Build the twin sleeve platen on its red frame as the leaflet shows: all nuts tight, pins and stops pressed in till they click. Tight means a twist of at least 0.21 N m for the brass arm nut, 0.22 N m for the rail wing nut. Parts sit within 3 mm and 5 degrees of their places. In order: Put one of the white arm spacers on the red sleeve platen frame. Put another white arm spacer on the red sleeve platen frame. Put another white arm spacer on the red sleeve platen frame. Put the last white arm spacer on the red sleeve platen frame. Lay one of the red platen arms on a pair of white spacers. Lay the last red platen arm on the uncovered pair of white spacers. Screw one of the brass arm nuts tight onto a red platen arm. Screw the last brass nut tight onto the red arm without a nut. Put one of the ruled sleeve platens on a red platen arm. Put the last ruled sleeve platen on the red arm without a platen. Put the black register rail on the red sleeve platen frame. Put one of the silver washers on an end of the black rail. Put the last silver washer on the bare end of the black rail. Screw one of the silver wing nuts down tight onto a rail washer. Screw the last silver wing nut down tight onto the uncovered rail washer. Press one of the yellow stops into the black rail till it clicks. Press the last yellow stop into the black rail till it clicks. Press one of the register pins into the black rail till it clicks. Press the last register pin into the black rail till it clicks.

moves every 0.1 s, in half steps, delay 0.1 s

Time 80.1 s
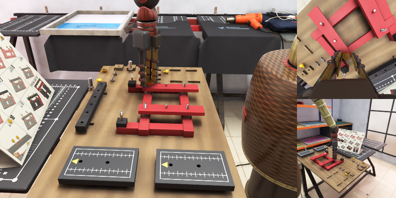C529 R497590447500600500449500414033e558437430

hold
hold
hold
hold
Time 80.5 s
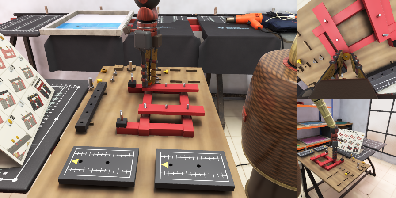C529 R498590447500600499451499413025e558437431

R500496500500546500500
R500496500500594500500
R500496500500614500500
R500496500500616500500
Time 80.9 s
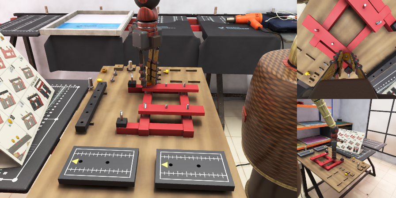C529 R498590447500600499414499450025e558437431

R500496500500616500500
R500496500500616500500
R500496500500616500500
R500496500500616500500
